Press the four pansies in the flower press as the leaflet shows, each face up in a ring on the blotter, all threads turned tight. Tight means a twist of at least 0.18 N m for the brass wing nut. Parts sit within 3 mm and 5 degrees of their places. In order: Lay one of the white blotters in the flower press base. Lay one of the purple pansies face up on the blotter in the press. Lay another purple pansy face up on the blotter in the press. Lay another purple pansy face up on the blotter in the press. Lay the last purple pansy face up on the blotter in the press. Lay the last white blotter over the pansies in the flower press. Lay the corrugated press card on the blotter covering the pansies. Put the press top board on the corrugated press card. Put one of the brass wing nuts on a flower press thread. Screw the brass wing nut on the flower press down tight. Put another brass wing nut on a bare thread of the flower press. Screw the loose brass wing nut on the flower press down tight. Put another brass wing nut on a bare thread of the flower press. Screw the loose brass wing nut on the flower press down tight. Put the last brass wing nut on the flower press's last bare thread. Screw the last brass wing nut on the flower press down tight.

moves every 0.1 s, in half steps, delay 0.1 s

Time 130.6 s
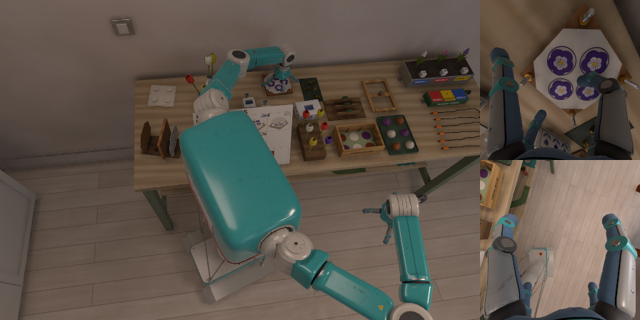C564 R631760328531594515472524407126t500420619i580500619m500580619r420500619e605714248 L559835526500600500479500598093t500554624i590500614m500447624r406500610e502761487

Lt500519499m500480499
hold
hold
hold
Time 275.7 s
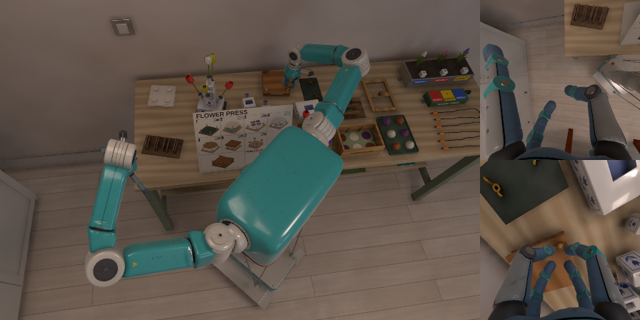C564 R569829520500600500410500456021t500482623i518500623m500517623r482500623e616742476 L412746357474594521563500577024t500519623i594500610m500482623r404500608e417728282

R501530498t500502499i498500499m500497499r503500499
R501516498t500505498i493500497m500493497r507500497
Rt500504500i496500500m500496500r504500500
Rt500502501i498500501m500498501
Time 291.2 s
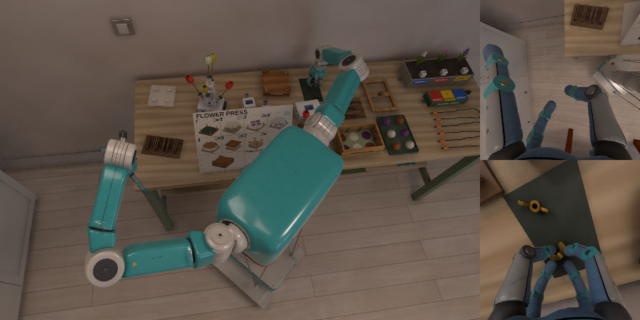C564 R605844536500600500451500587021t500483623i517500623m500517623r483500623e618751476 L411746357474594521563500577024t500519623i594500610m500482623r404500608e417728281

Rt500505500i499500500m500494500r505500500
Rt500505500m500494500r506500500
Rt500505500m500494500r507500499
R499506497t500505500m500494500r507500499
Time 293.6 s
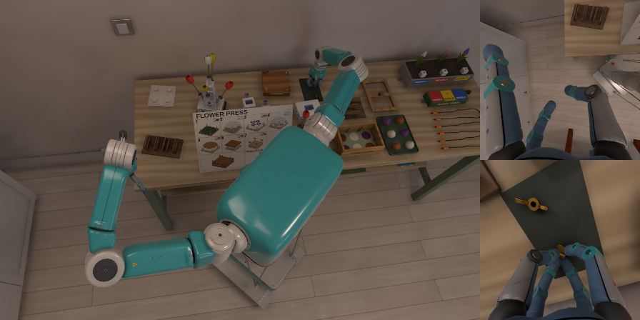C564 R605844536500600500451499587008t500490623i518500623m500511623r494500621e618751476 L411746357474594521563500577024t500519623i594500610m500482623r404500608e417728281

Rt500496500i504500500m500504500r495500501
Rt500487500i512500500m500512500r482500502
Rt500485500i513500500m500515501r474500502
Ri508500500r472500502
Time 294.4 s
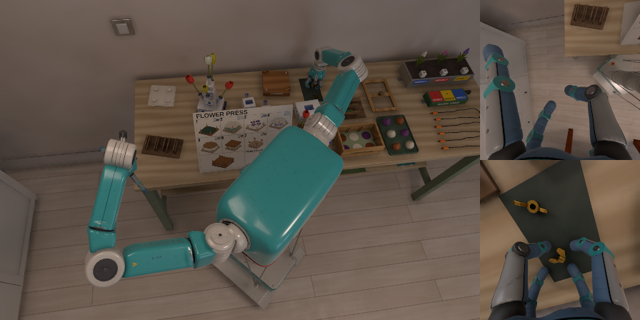C564 R605845536500600500451500587041t500473623i528500623m500527623r466500623e618752476 L411746357474594521563500577024t500519623i594500610m500482623r404500608e417728281

R500484500m500501500r506500500
R502470501
R504454509
R506450517
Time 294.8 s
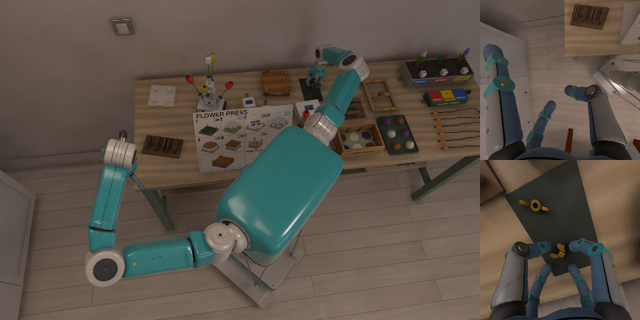C564 R605839537500600500450500587042t500473623i527500623m500528623r472500623e619749476 L412746357474594521563500577024t500519623i594500610m500482623r404500608e417728281

R505466515
hold
hold
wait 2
R499500497500516500500
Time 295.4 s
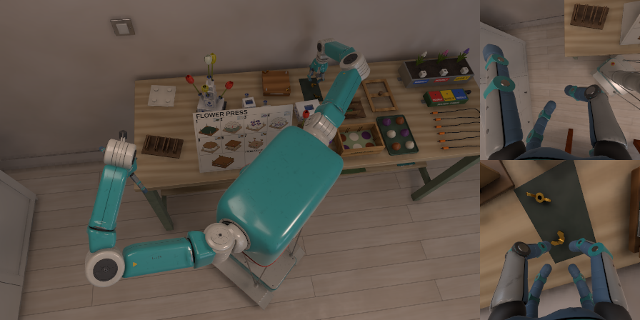C564 R606835539500600500450500587042t500473623i527500623m500528623r472500623e618748476 L412746357474594521563500577024t500519623i594500610m500482623r404500608e417728281

R498500496501534498500
R498500496501558498500e495496504
R497498498501578498500
R495498497500590500500
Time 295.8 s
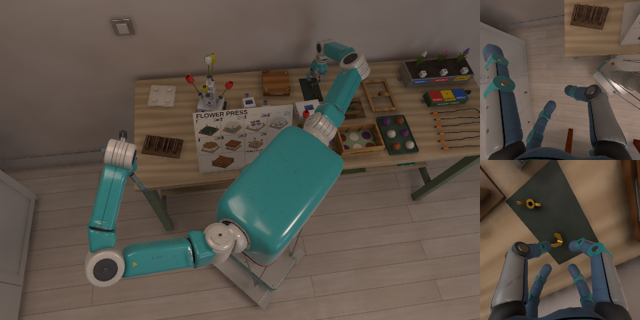C564 R605835538500600500474500596042t500473623i527500623m500528623r472500623e618747476 L412746357474594521563500578024t500519623i594500610m500482623r404500608e417728281

R498500496500592500500
R498500496501592498500
R495500497501588498500
R495500497500568500500
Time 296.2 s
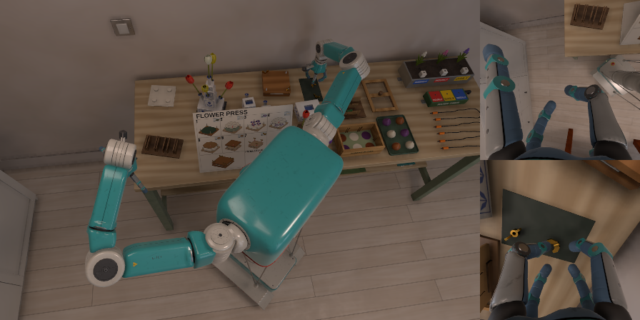C564 R604836538500600500541500591042t500473623i527500623m500528623r472500623e618747476 L412746357474594521563500577024t500519623i594500610m500482623r404500608e417728282

R498500496500544500500
R499498497500522500500
hold
hold
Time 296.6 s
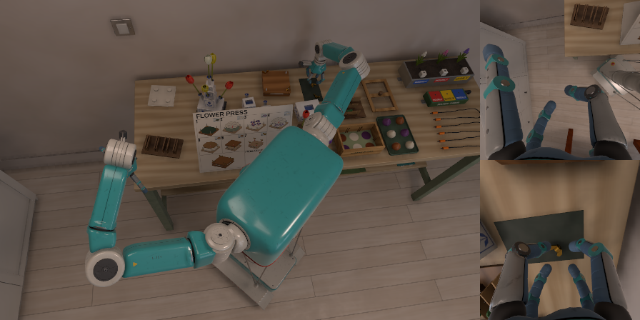C564 R603836537500600500571500571042t500473623i527500623m500528623r472500623e618746476 L412746357474594521563500577024t500519623i594500610m500482623r404500608e417728282

hold
hold
R501514498
R501528498
R501534498
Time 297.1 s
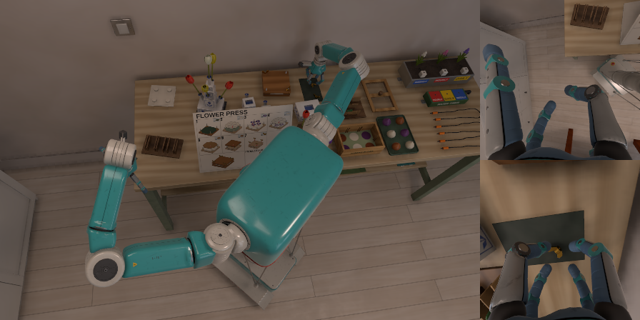C564 R603839537500600500571500571042t500473623i527500623m500528623r472500623e617748477 L412746357474594521563500577024t500519623i594500610m500482623r404500608e417728282

R501530498
R501518498
R500504500e492502505
R495498504
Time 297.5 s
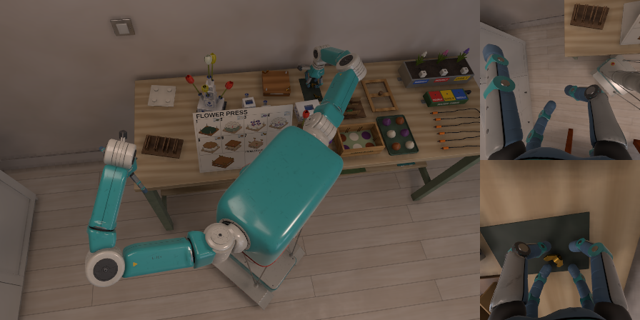C564 R604844537500600500571500571042t500473623i527500623m500528623r472500623e616751477 L412746357474594521563500577024t500519623i594500610m500482623r404500608e417728282

R491496507
R493498508
R493496508
R494494506
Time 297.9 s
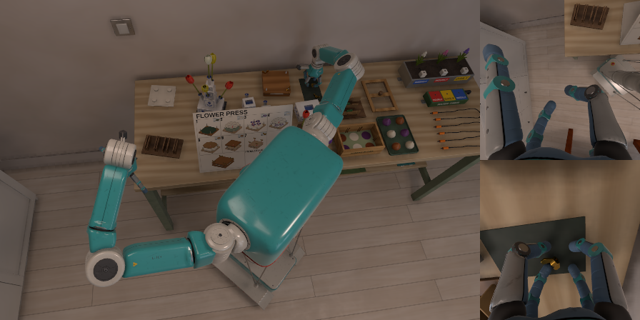C564 R602844539500600500571500571042t500473623i527500623m500528623r472500623e615752478 L411746357474594521563500578024t500519623i594500610m500482623r404500608e417728282

R494492506
R493492508
R493492508
R491494507
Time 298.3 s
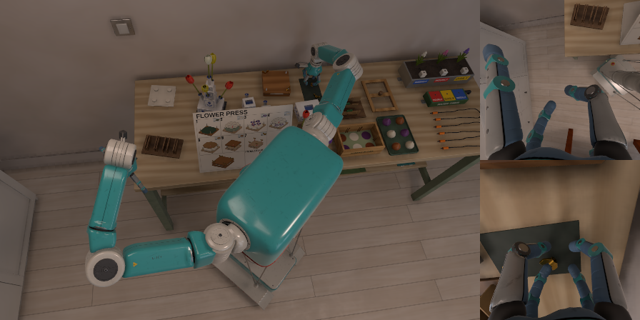C564 R600842541500600500571500571042t500473623i527500623m500528623r472500623e613753479 L412746357474594521563500577024t500519623i594500610m500482623r404500608e417728282

R491496507
R493496508
R493496508
R493498508
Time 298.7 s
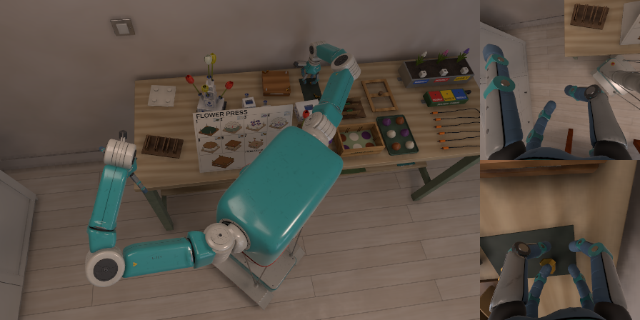C564 R598842542500600500571500571042t500473623i527500623m500528623r472500623e612754480 L411746357474594521563500577024t500519623i594500610m500482623r404500608e417728282

R493498508
R494498506
R495496504
R498486503
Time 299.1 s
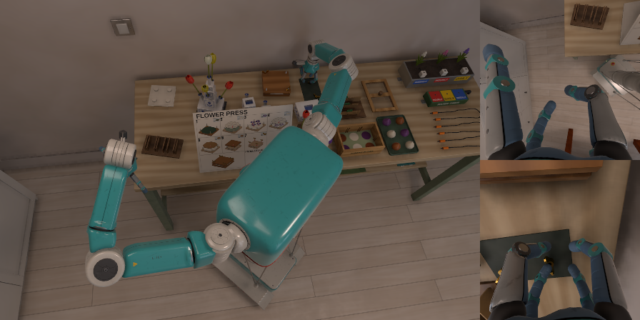C564 R597842544500600500571500571042t500473623i527500623m500528623r472500623e610755481 L411746357474594521563500577024t500519623i594500610m500482623r404500608e417728282

R500474500
R501464498
R501458498
R501472498
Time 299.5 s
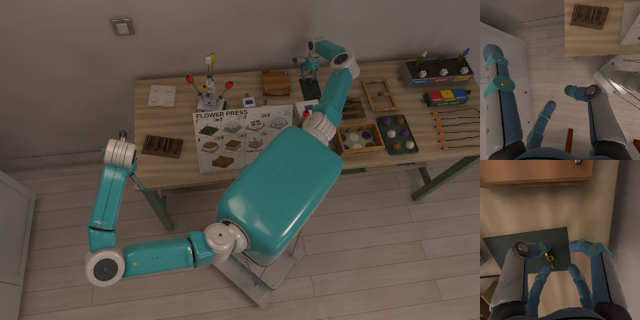C564 R597837544500600500571500571042t500473623i527500623m500528623r472500623e611753480 L411746357474594521563500578024t500519623i594500610m500482623r404500608e417728282

hold
R500498500
hold
hold
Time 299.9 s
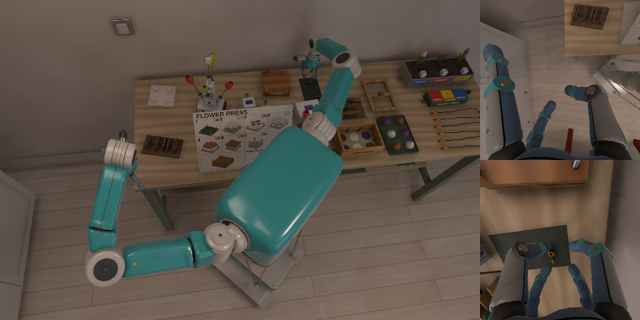C564 R597834544500600500571500571042t500473623i527500623m500528623r472500623e612751479 L411746357474594521563500577024t500519623i594500610m500482623r404500608e417728282

hold
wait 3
R504498498500486500500t500505500i495500500m500495500r505500500
R505498499500468500500
R505498499500446500500t500505500i495500500m500495500r505500500
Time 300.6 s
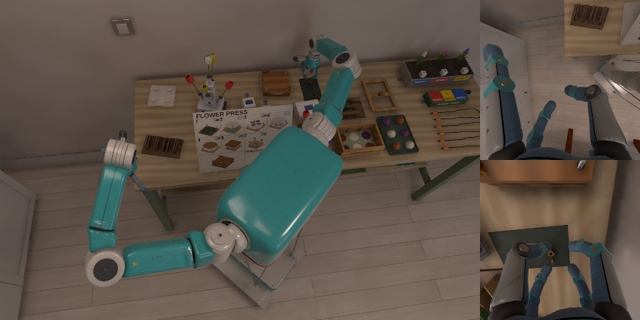C564 R597834544500600500565500576037t500475623i525500623m500526623r474500623e612751479 L411746357474594521563500577024t500519623i594500610m500482623r404500608e417728282

R505498499499426502500t500503499i495500498m500495498r505500498
R507498497499416502500t500511495i484500493m500484493r516500493
R507498497501412503500t500503499i496500499m500496499r504500499
R507496497502410501500t500507497i490500496m500490496r510500496e503492499
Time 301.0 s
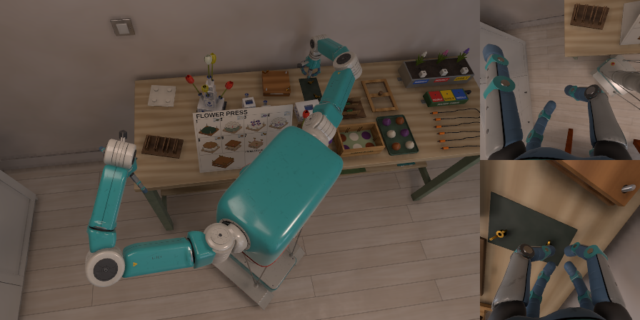C564 R598835543500600500506500600017t500484620i514500620m500514620r485500620e613751479 L411746357474594521563500577024t500519623i594500610m500482623r404500608e417728282

R505496499500410500500t500495502i506500503m500506503r494500503
R505496499499410502500t500495502i507500503m500506503r494500503
R507500497499412502500t500495503
R508498498500414500500
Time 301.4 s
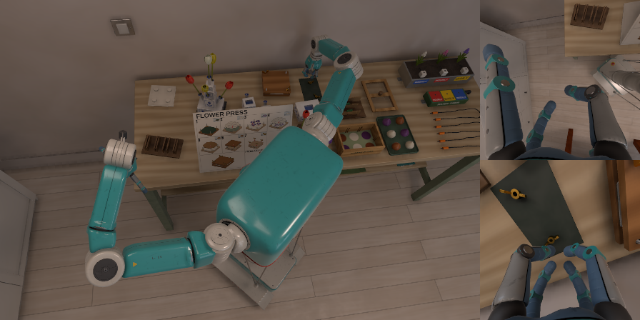C564 R599835543500600500443500582026t500480623i519500622m500519623r481500622e614751478 L411746357474594521563500577024t500519623i594500610m500482623r404500608e417728282

R507496497500418500500
R507496497499436502500
R505498499499458502500
R503500499500480500500
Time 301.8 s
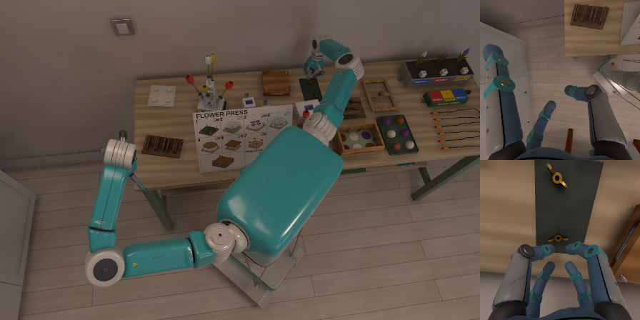C564 R600834543500600500413500549027t500480623i521500623m500520623r480500623e615751478 L411746357474594521563500578024t500519623i594500610m500482623r404500608e417728282

hold
hold
hold
hold
R506512490t500502499i498500499m500498499r502500499
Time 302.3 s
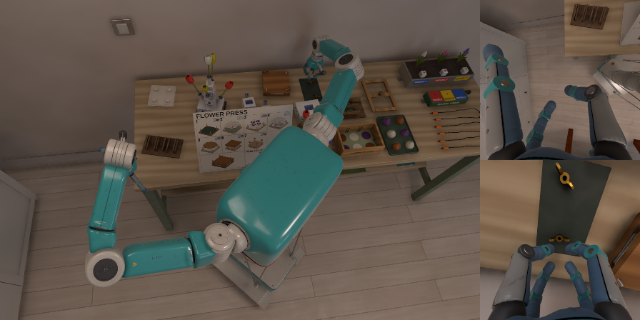C564 R600835543500600500410500544027t500480623i521500623m500520623r480500623e615751478 L411746357474594521563500578024t500519623i594500610m500482623r404500608e417728282

R510528480t500506498i493500497m500493497r507500497
R509534482500498500500t500501500i499500500m500499500r501500500
R504532489t500503499i495500499m500495499r505500499
R502528492t500499501i501500502m500501502r499500502
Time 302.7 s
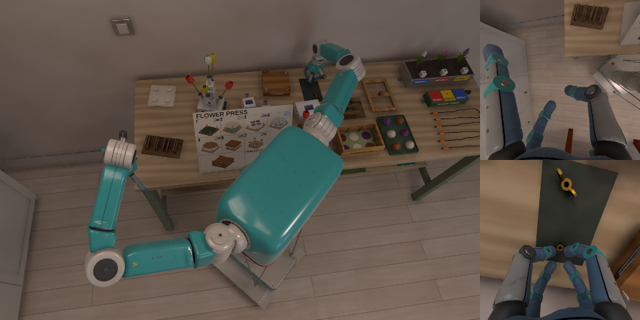C564 R602840540500600500410500543020t500483622i517500621m500517621r483500621e616752477 L412746357474594521563500577024t500519623i594500610m500482623r404500608e417728282

R502522497t500502500i498500500m500498500r501500500
R501512498t500501501i500500501m500500501r500500501
Rt500504501i496500501m500496501r504500501
Rt500504501
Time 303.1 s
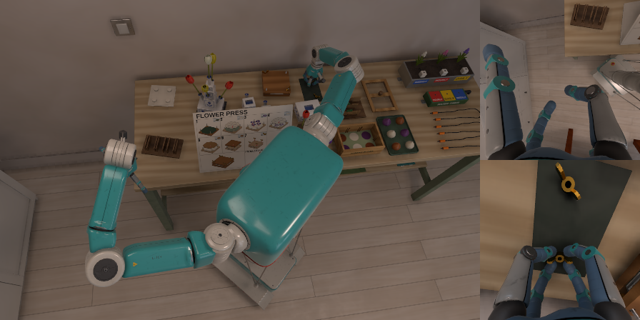C564 R602845539500600500410500543018t500484623i516500622m500516622r484500622e615755478 L412746357474594521563500577024t500519623i594500610m500482623r404500608e417728282

Rt500505500i495500500m500495500r505500500
Rt500506500i494500500m500494500r506500500
R503500499t500506500i494500500m500494500r506500500
Rt500502498i496500498m500496498r503500498
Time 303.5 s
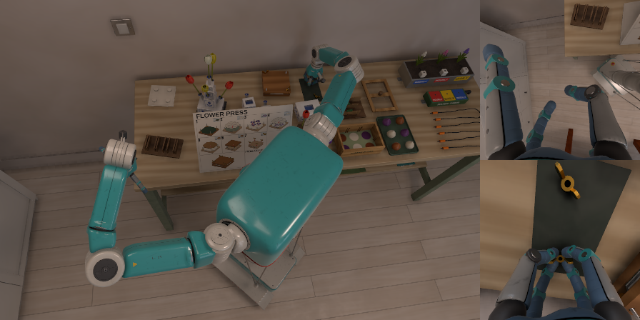C564 R602845539500600500410500543011t500489624i512500624m500513624r488500624e615755478 L411746357474594521563500577024t500519623i594500610m500482623r404500608e417728282

Rt500505496i491500495m500491495r508500495
Rt500507495i489500493m500487492r511500493
Ri490500494m500488493
hold
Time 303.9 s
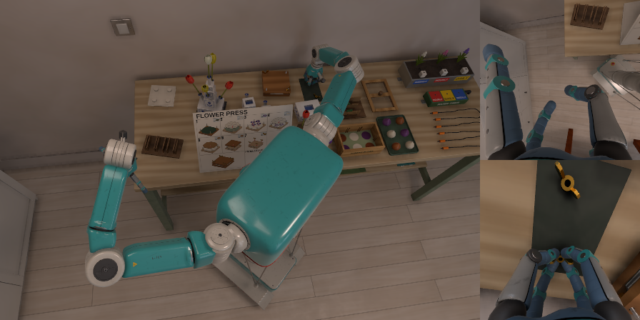C564 R602845539500600500410500543009t500490623i511500623m500512624r489500623e615755478 L411746357474594521563500577024t500519623i594500610m500482623r404500608e417728282

Rr510500495
hold
Rm500489495
R500494500
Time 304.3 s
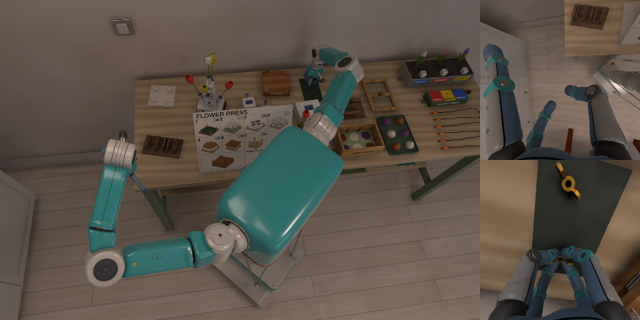C564 R602845539500600500410500543009t500490623i511500623m500512623r489500623e615755478 L411746357474594521563500577024t500519623i594500610m500482623r404500608e417728282

R500472500
R497446501500496500500
R481436505500478500500
R463442508499456502500
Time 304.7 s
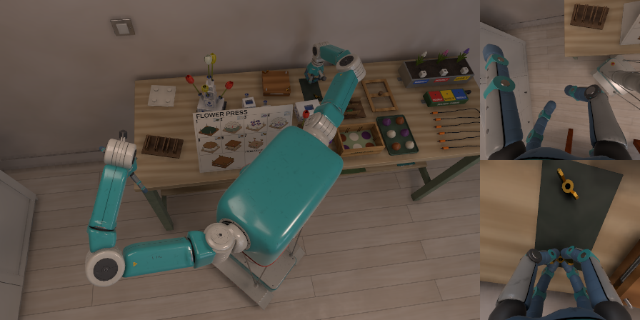C564 R602839539500600500409500542009t500490623i511500623m500512624r489500623e616751477 L412746357474594521563500577024t500519623i594500610m500482623r404500608e417728282

R448454513499432502500
R440464515500414500500e477498512
R432470515500406500500e471504513
R432470515499404502500e468508514
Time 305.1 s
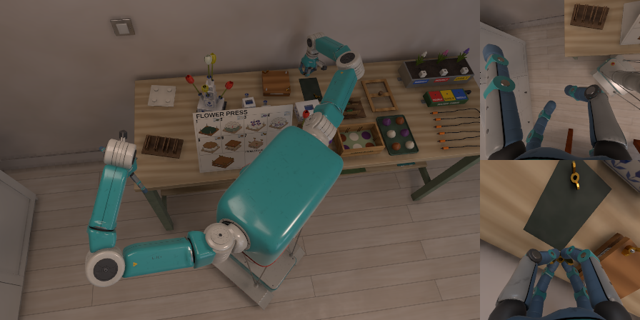C564 R589828542500600500401500486009t500490623i511500623m500512624r489500623e612749479 L412746357474594521563500577024t500519623i594500610m500482623r404500608e417728282

R435470515499404502500
R435472515499408502500
R435480515500420500500
R439492512500434500500
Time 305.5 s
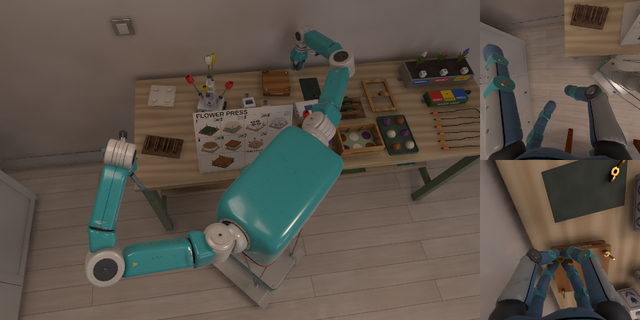C564 R574823546500600500433500426009t500490623i511500623m500512624r489500623e604752483 L412746357474594521563500577024t500519623i594500610m500482623r404500608e417728282

R460516509500460500500
R485536502502484501500
R500530500
hold
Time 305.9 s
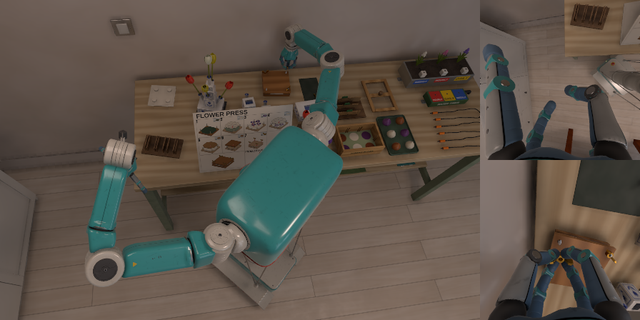C564 R567826547501600500454500411009t500490623i511500623m500512624r489500623e599756484 L411746357474594521563500577024t500519623i594500610m500482623r404500608e417728282

R501498498500500500500
hold
hold
hold
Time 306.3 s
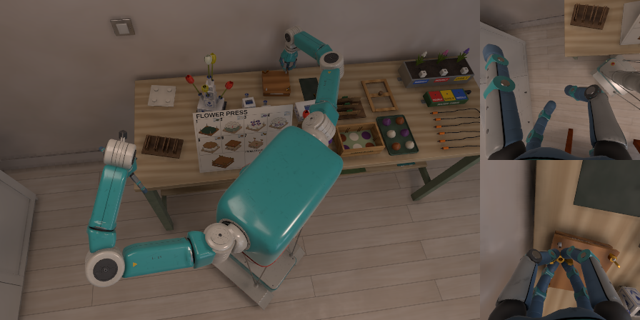C564 R567828547500600500454500411009t500490623i511500623m500512624r489500623e599757484 L411746357474594521563500578024t500519623i594500610m500482623r404500608e417728282

R508508502499500502500
R513518506t500506497i491501495m500488494r510501495
R510518503i491501495r510501495
R503510499i491501495r510501495
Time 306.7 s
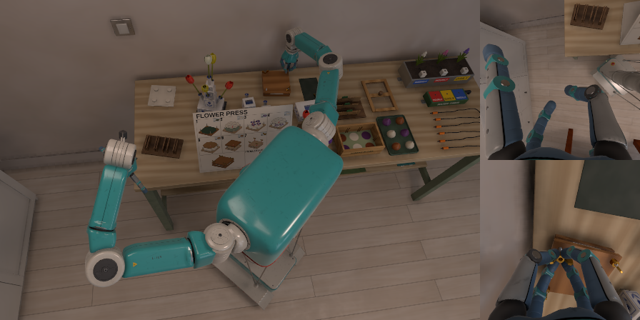C564 R569831548500600500454500411009t500490623i511500623m500512623r489500623e599758485 L411746357474594521563500577024t500519623i594500610m500482623r404500608e417728282

R497504498i491501495r510501494
R497504498i491501495r510501494
R497506498i491501495r510501495
R499506497i491501495r510501495
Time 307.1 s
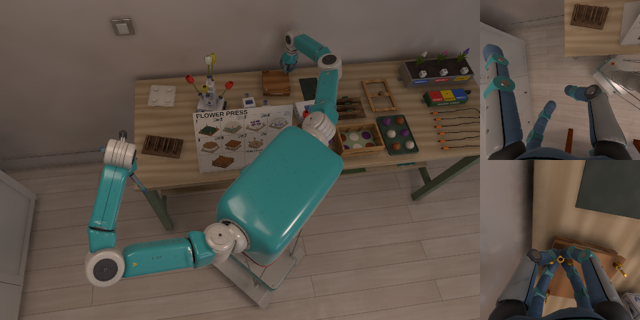C564 R568833548500600500454500411009t500490623i511500623m500512623r489500623e598760485 L411746357474594521563500577024t500519623i594500610m500482623r404500608e417728282

R501506498i491501495r510501495
R501506498i491502496r510502495
R501506498i491502496r510502495
R503506499i491502496r510502495
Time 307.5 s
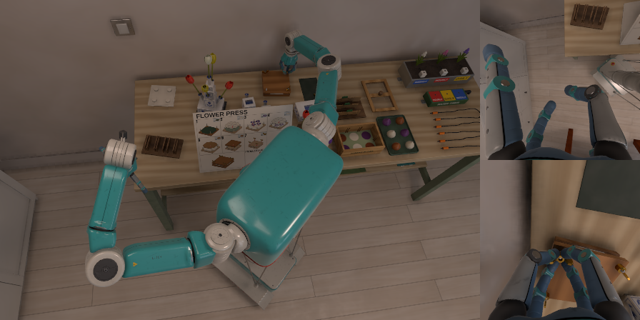C564 R568835548500600500454500411009t500490623i511500623m500512623r489500623e598761485 L412746357474594521563500577024t500519623i594500610m500482623r404500608e417728282

Rt500506497i490502495r510501495
Ri491502495r510502495
Ri491502495r510502495
Ri491502495r510502495
R503500499500508500500t500507496i489502494m500486492r512502493
R503500499500548500500t500510495i485502492m500483490r515502491
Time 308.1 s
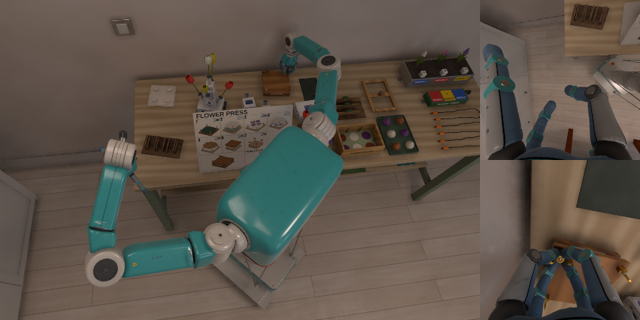C564 R568835548500600500454500411009t500490623i511500623m500512623r489500623e598761485 L411746357474594521563500577024t500519623i594500610m500482623r404500608e417728282

R501500498501592498500i485502492m500482490r516502491e500494500
R501498498501612498500t500510494i485502491r515502491
R501498498500616500500i484502491r515502491
R501500498500616500500t500511494i485502491m500484490r515501491
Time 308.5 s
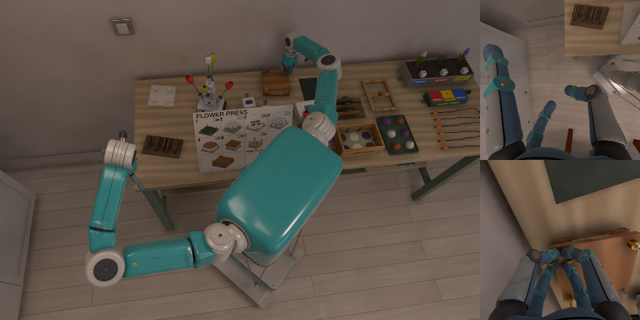C564 R568835548500600500414500449008t500490623i511500623m500511623r489500622e598760485 L411746357474594521563500578024t500519623i594500610m500482623r404500608e417728282

R501498498501616498500i485501491r515501491e496492502
R501498498499616497500i485501491r515501491
R501500498500616500500t500508496i488501494m500488493r512501494
R501496498501616498500t500503498i496500498m500496498r504500498
